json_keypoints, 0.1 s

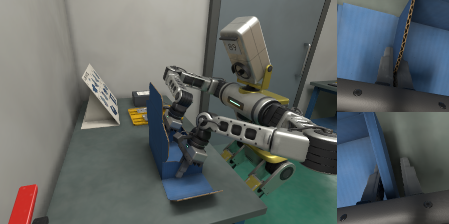R 455 -19 827, 40 -11 -91, -7 -99 9, 24. L 460 211 820, 43 -1 -90, -2 -100 0, 2. Base. Camera 661 690 1269, -29 -87 -39, -95 30 3
{"right": {"points": [406.9, -4.9, 936.1, 456.7, 3.4, 825.0, 453.7, -40.5, 829.1]}, "left": {"points": [409.0, 212.6, 928.8, 460.2, 200.0, 820.4, 460.7, 222.4, 820.4]}, "base": [0.0, 0.0, 0.000]}

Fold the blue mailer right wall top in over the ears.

{"right": {"points": [409.1, -7.6, 920.3, 458.0, -1.6, 808.7, 454.7, -44.8, 813.5]}, "left": {"points": [410.3, 212.8, 916.8, 459.5, 201.4, 807.5, 460.1, 221.4, 807.5]}, "base": [-0.1, -0.1, 0.000]}
